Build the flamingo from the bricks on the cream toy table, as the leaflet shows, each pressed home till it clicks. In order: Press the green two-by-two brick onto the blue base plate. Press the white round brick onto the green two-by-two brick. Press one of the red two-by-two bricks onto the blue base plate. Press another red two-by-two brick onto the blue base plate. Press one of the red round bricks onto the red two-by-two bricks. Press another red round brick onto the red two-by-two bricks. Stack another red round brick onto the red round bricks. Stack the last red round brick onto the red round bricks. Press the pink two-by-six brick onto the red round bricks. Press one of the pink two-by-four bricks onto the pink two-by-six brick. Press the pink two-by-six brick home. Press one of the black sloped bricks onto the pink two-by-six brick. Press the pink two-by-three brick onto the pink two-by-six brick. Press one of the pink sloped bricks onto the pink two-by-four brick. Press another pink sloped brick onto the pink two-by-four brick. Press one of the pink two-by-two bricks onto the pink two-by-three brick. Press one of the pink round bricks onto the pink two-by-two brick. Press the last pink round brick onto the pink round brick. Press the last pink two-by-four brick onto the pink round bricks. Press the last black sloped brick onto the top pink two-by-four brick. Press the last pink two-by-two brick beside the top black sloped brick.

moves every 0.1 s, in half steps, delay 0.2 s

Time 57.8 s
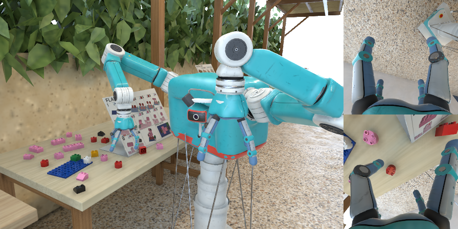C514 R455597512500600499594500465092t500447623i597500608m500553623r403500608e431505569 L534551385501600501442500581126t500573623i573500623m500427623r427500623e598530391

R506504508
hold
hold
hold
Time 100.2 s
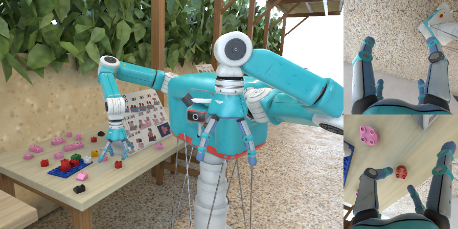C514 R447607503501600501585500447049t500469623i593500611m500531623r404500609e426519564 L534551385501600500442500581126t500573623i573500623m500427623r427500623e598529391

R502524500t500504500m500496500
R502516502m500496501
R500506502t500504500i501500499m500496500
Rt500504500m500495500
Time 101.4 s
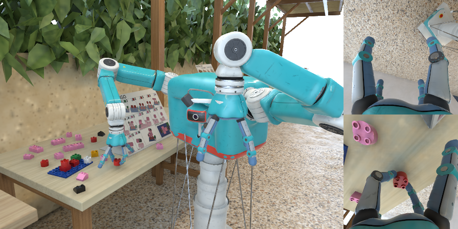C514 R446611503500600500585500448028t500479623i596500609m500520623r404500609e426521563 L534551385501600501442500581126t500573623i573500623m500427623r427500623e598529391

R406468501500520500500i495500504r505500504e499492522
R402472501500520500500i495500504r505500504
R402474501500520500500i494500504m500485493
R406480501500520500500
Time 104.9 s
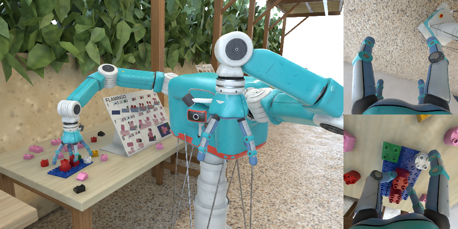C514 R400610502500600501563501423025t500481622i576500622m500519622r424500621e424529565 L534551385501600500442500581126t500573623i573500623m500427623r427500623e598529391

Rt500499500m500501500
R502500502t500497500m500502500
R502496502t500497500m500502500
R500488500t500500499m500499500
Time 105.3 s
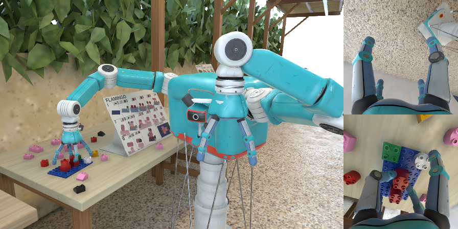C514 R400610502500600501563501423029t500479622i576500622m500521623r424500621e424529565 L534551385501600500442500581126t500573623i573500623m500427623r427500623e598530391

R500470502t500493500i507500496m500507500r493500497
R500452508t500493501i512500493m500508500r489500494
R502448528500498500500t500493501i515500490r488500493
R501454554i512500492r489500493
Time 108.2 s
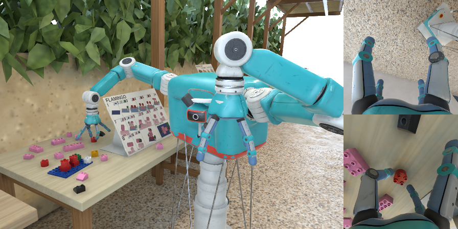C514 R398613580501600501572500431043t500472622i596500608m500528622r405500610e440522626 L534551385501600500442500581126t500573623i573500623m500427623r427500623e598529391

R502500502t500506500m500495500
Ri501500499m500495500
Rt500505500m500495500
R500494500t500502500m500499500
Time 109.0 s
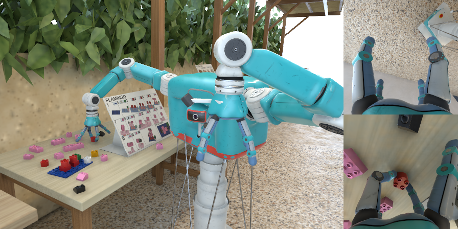C514 R398614580500600500573500432029t500480624i596500608m500522623r407500611e440523626 L534551385501600500442500581126t500573623i573500623m500427623r427500623e598529391

R498456424500496500500t500510495i495500504r503500502e474488459
R497466410500496500500i495500504r502500501e465488444
R497474404500496500500i494500504e462492436
R499480400500496500500i494500504r499500499
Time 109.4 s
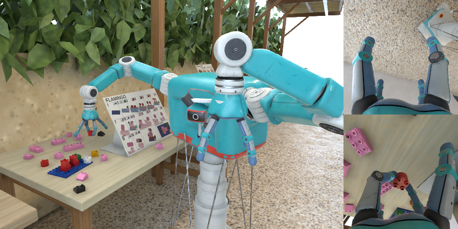C514 R397603569499600500574500433027t500481623i591500613m500521623r414500617e438520622 L534551385501600500442500581126t500573623i573500623m500427623r427500623e598529391

R499484400500496500500i494500504
R496486398500496500500i494500503r497500498
R498488396498496500500
R498490396498496500500i496500502e477502411
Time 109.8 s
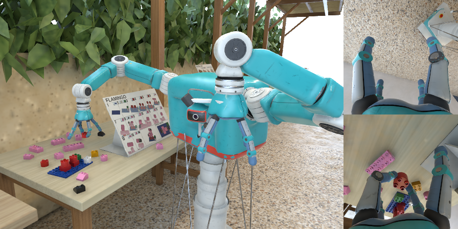C514 R397599548500600500576500435027t500481623i584500618m500521623r419500620e430519607 L534551385501600500442500581126t500573623i573500623m500427623r427500623e598529391

R498490398500496500500i495500502
R498488398500496500500
R499490400500496500500
R499494402498496502500
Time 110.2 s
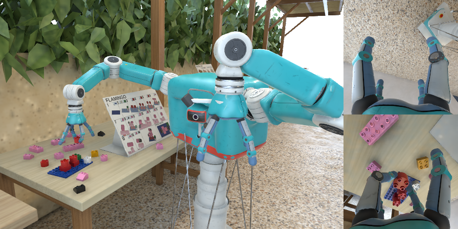C514 R396598525500600500578500438027t500481623i578500621m500521623r418500620e425520588 L534551385501600500442500581126t500573623i573500623m500427623r427500623e598530391

R499498408498496502500e503516410
R499502414e509516411
R498508430500498500500
R499516448
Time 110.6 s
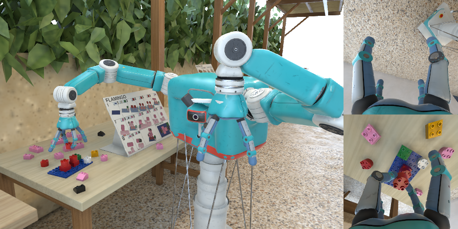C514 R396597503500600500580500440027t500481623i575500622m500521623r418500619e424524567 L534551385501600500442500581126t500573623i573500623m500427623r427500623e598530391

R501512474498498502500
hold
hold
R502496502500500500500
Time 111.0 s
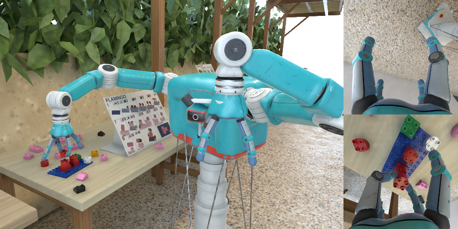C514 R396600491500600500581500441027t500481623i575500622m500521623r418500619e427528555 L534551385501600500442500581126t500573623i573500623m500427623r427500623e598530391

R500498500t500512494i501500500m500481491
R498504502502500498500t500520488i503500499m500471482r496500498
R498512506502502496500t500525484i501500500m500465476r497500498
R500514506
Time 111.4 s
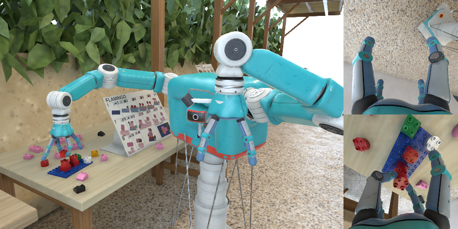C514 R396600491500600499581500441026t500481623i576500622m500521623r418500619e427528555 L534551385501600500442500581126t500573623i573500623m500427623r427500623e598530391

R500512504t500524485i499500501m500465476r500500499
R500510502i499500500r501500501
R502508500r503500502
R502502500i499500500r504500502
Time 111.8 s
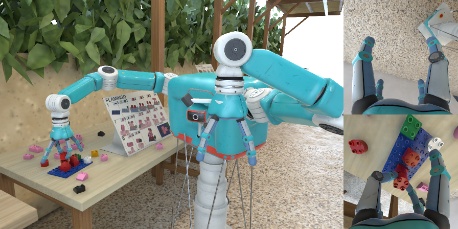C514 R395603492502600500580499440025t500482622i577500621m500521622r415500618e426530555 L534551385501600500442500581126t500573623i573500623m500427623r427500623e598530391

Rr500500499
hold
hold
R502500502
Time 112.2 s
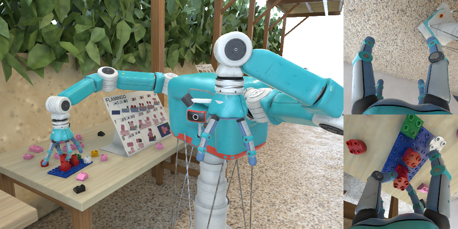C514 R395604492502600500580499440025t500482622i576500622m500521622r420500621e426531554 L534551385501600500442500581126t500573623i573500623m500427623r427500623e598530391

R502506502
R502510502
R502514502
R502516502
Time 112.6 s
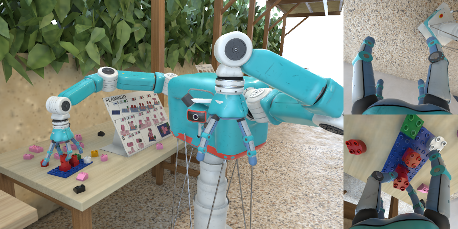C514 R395605492501600500580499440025t500482622i576500622m500521622r420500620e426532554 L534551385501600500442500581126t500573623i573500623m500427623r427500623e598530391

R502514502
R502514502
R502518502
hold
hold
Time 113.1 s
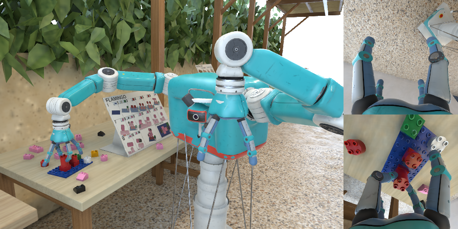C514 R395606492501600500580499440025t500483622i576500622m500521622r420500620e426532554 L534551385501600500442500581126t500573623i573500623m500427623r427500623e598530391

R500502500t500519490m500472484r497500498
R500504502t500507497m500490496r499500499
R502504502t500499500m500501500r499500500
R502500502t500498500m500501500
R500498502t500497500m500502500
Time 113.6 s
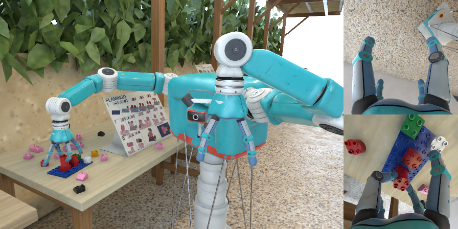C514 R395606492501600500580499440027t500482622i576500622m500522622r421500621e426532554 L534551385501600500442500581126t500573623i573500623m500427623r427500623e598530391

R500492502t500500499m500499500
R502472504t500494500i506500497m500505500r495500497
R504450508t500491501i513500493m500508500r491500494
R511436525t500491501i514500492r490500493
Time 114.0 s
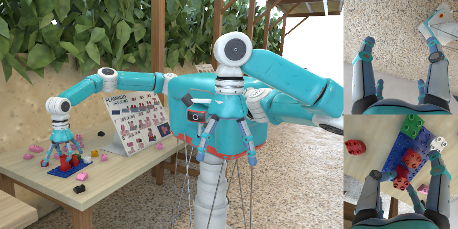C514 R395605492502600500580499441031t500479622i576500622m500524623r419500620e426532554 L534551385501600501442500581126t500573623i573500623m500427623r427500623e598530391

R518434545i513500491r494500495
R523434557i509500493r496500497e498444564
R525438561i506500495r495500495
R523444557r494500495
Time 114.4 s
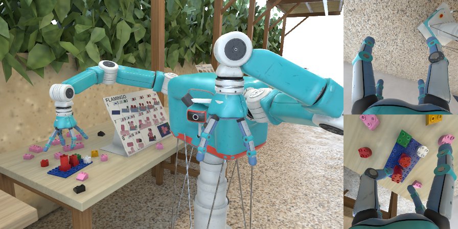C514 R398592499501600500580499440048t500470623i591500613m500531623r410500614e425524562 L534551385501600500442500581126t500573623i573500623m500427623r427500623e598530391

R519456547i502500498
R511476525
R504490508
hold
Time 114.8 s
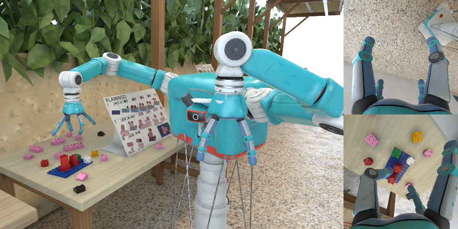C514 R402581510501600500580499440049t500469623i595500609m500531623r405500610e426515576 L534551385501600500442500581126t500573623i573500623m500427623r427500623e598530391

hold
B501500501
B509500507
B524500519
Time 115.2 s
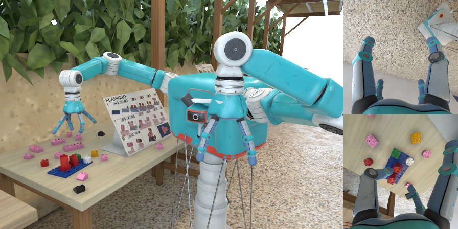C514 R402581510501600500580499440049t500469623i596500608m500531623r405500609e426515577 L534551385501600500442500581126t500573623i573500623m500427623r427500623e598530391

B538501533
R496502494 L498504494 B546502541
R500498498502498500500 B548503542
L504496502 B544504531
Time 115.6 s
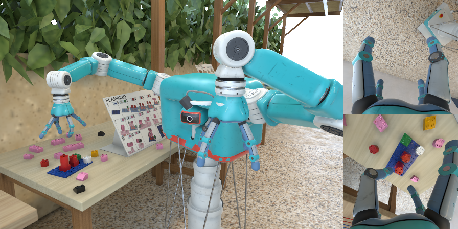C514 R394581493501600500584499446049t500469623i596500608m500531623r404500609e416515566 L533551377501600501437500577126t500573623i573500623m500427623r427500623e596530387

R500498500500500500500 B534505516
L498496504 B519506501
R506492508
hold
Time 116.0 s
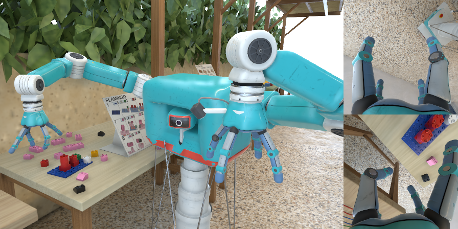C514 R385582464502600501590499457049t500469623i596500608m500531623r404500609e397515536 L538552366501600501428500569126t500573623i573500623m500427623r427500623e600530385

hold
hold
R500498502
hold
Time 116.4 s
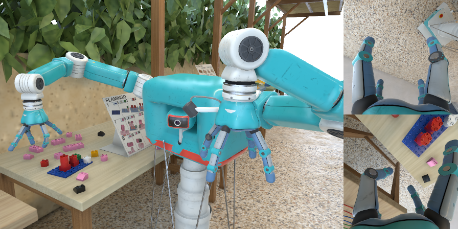C514 R384581467501600501589499455049t500469623i596500608m500531623r404500609e396515538 L534551365501600501429500571126t500573623i573500623m500427623r427500623e596530382

hold
hold
hold
R495506518500502500500 B500500500
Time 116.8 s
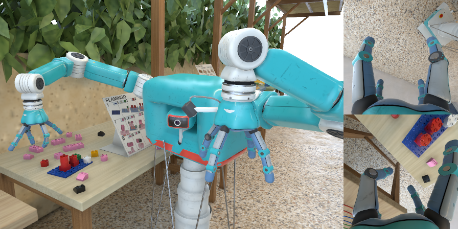C514 R384581468501600501589499455049t500469623i596500608m500531623r404500609e396515538 L534551366501600501430500571126t500573623i573500623m500427623r427500623e596530382

R488516535
R479526547500504500500
R477528555498506502500
R473532564498506502500
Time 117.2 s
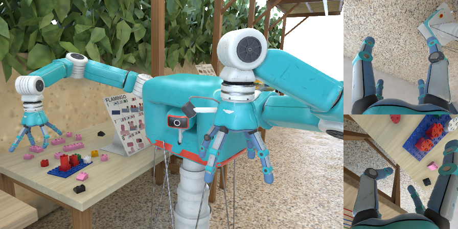C514 R381584472502600501589499454049t500469623i596500608m500531623r404500609e395515541 L533551365501600501430500571126t500573623i573500623m500427623r427500623e595530381

R470538570500506500500
R470542572500506500500e499508550
R472542570500508500500e501510548
R473542564500506502500e501516546
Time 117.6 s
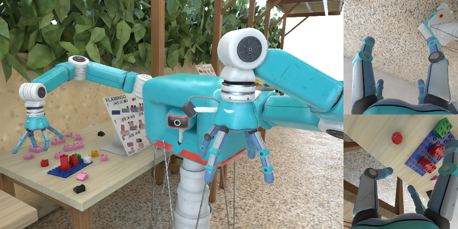C514 R375592487501600500586499449049t500469623i596500608m500531623r404500609e394519553 L534551365501600501430500571126t500573623i573500623m500427623r427500623e596530382

R475544557500506502500e500516536
R480540545
R488536533500504500500
R493520518
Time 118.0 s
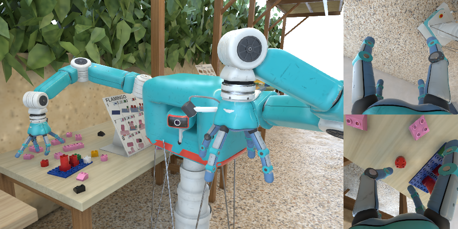C514 R369602500500600500584500445049t500469623i596500608m500531623r404500609e394521562 L534551366501600501430500571126t500573623i573500623m500427623r427500623e596529382

R498504506
hold
hold
hold
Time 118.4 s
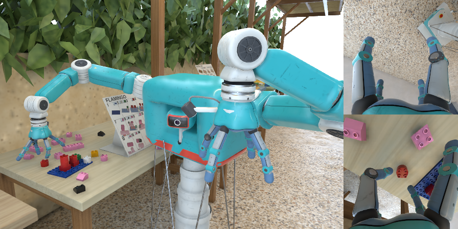C514 R368606503500600500583500444049t500469623i596500608m500531623r404500609e394523564 L534551366501600501430500571126t500573623i573500623m500427623r427500623e596529382

hold
R504510502500504502500
R506522504500506502500t500503500m500497500
R506532504500504500500i500500501
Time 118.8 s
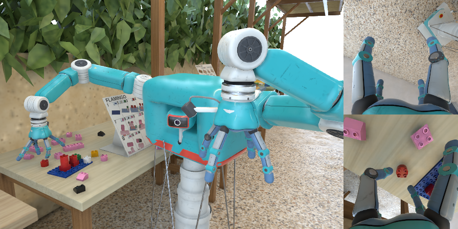C514 R368607503500600500583500444049t500469623i596500608m500531623r404500609e394523564 L534551366501600501430500571126t500573623i573500623m500427623r427500623e596529382

R502534502t500506498i498500502m500491498r502500501
R500526502t500504500i500500501m500496500r499500499
R500516500t500503501m500497501
R502506500t500502501i501500499m500498501
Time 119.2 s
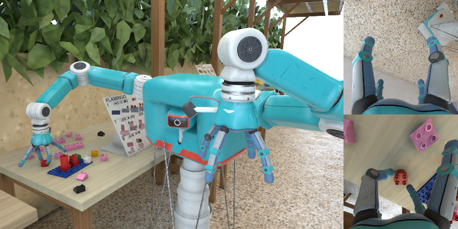C514 R368614503500600500581500442039t500474622i595500609m500526622r406500611e393526563 L534551366501600501430500571126t500573623i573500623m500427623r427500623e596529382

Rt500504501m500496501
Rt500505500m500495500
Rt500505500m500495500
R500494502t500506500m500494500
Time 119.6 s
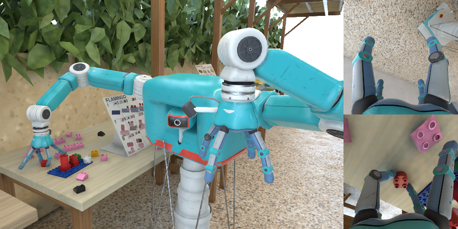C514 R369616503500600500581500442032t500478623i595500610m500523623r405500610e393528563 L534551366501600501430500571126t500573623i573500623m500427623r427500623e596529382

R500474502t500504498i501500499m500494497r499500499
R504450502498504500500t500507496i499500501m500488494r501500501
R522434501498518500500t500510494i496500503m500483491r504500504
R544430500500530500500i494500504m500485493r506500505e513460519
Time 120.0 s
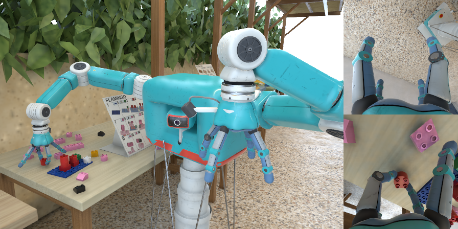C514 R368612503500600500581500441028t500480624i594500611m500521624r405500610e393527563 L534551365501600501430500571126t500573623i573500623m500427623r427500623e596529382

R568438498500536500500t500511495i494500504r506500505
R586450497500538500500i494500504r505500504
R592464499500538498500i494500504r504500503
R588476499500538498500
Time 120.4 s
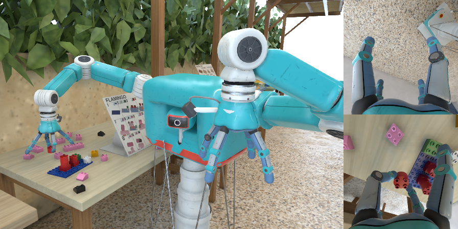C514 R380599503499600499565500424027t500481623i588500615m500520623r411500615e396519569 L534551365501600501430500571126t500573623i573500623m500427623r427500623e596530382

R574494498502532498500i494500503r502500501
R554508499500526500500i494500503
R530510500500516500500
Ri495500502r503500502
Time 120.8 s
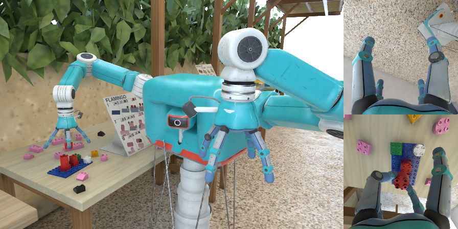C514 R397596503499600500544500410027t500481623i581500619m500520623r415500617e397516571 L534551366501600501430500571126t500573623i573500623m500427623r427500623e596530382

Rr504500503
hold
R502498500t500513494i501500500m500482492r500500499
R502506500t500521488i502500499m500471483r496500497
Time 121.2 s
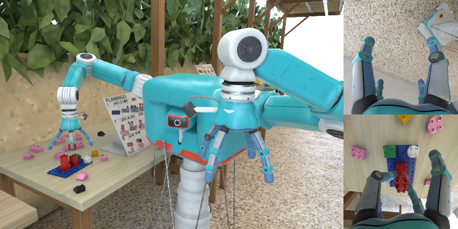C514 R400597503499600500540500408027t500481623i576500621m500520623r417500619e397516571 L534551366501600501430500571126t500573623i573500623m500427623r427500623e596530382

R500516500502500500500t500525484i501500500m500466476r496500497
R500520500504500500500t500525484m500465476r496500497
R502518500i499500501
R502516502r497500498
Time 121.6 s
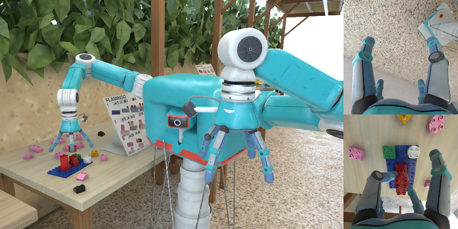C514 R400599503500600501540501408025t500482622i577500621m500520622r419500620e397517570 L534551366501600501430500571126t500573623i573500623m500427623r427500623e596530382

R500516502
R500512500
R500506500e500498492
R500502502
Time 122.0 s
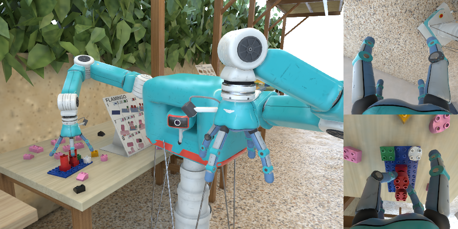C514 R400604503500600502540502408025t500482622i576500622m500520622r419500620e396518568 L534551366501600501430500571126t500573623i573500623m500427623r427500623e596530382

hold
hold
hold
R502506502
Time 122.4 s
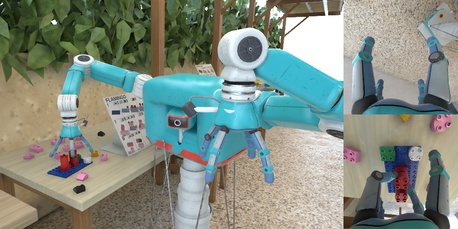C514 R400604503500600502540502408025t500482622i576500622m500520622r419500620e396518567 L534551366501600501430500571126t500573623i573500623m500427623r427500623e596530382

R502510502
R502510502
R500512502
R500510502
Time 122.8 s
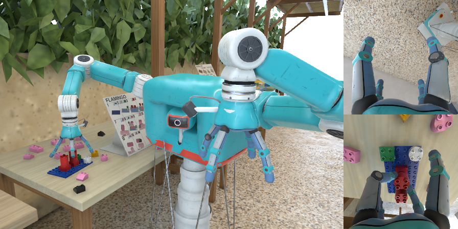C514 R400605503499600502540502408025t500482622i576500622m500520622r419500620e396518567 L534551366501600501430500571126t500573623i573500623m500427623r427500623e596530382

R502512502
hold
R502512502
hold
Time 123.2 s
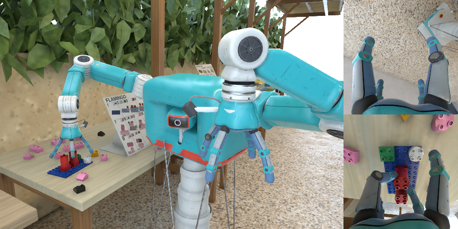C514 R400605503499600501540501408025t500482622i576500622m500520622r418500620e395519567 L534551366501600501430500571126t500573623i573500623m500427623r427500623e596530382

hold
R500500502t500513494m500481491r498500499
Rt500501500m500499500r499500500
R500500502t500499500m500501500
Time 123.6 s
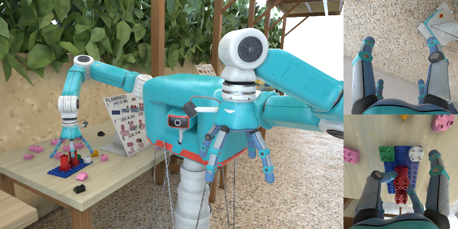C514 R400605503499600501540502408025t500482622i576500622m500520622r418500620e395519567 L534551366501600501430500571126t500573623i573500623m500427623r427500623e596530382

R500496502t500498500m500502500
R500494502t500497500m500502500r501500500
R500490502t500500499i501500499m500499500r500500501
R502472502t500492500i508500495m500507500r494500496
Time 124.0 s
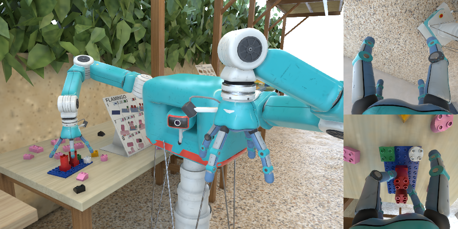C514 R400605503500600502540502408031t500479623i576500622m500523623r418500619e396519567 L534551366501600501430500571126t500573623i573500623m500427623r427500623e596530382

R500454506500498500500t500492500i512500493m500507500r490500493
R491448527500494500500t500492501i514500492m500507500r491500494
R483456551500490500500i512500492r493500495
R476474575500486500500i508500494
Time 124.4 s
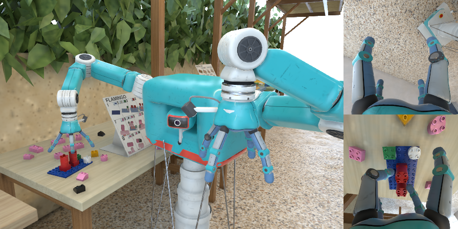C514 R399598504500600502541502409043t500472623i585500617m500528623r413500616e397517569 L534551365501600501430500571126t500573623i573500623m500427623r427500623e596530382

R473494590500484500500i504500496r495500496
R469508596500484500500i503500497r496500496
R467516598500484500500i503500497
R467520596500484500500r497500497
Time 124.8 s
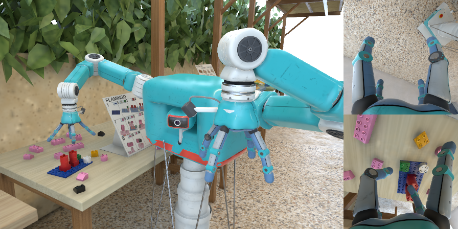C514 R393594521499600501550502414048t500469623i593500611m500531623r407500611e403516586 L534551366501600501430500571126t500573623i573500623m500427623r427500623e596530382

R469522592500484500500r498500498
R471524586500486500500r498500498
R474528578500486500500
R479532563500488500500r498500498
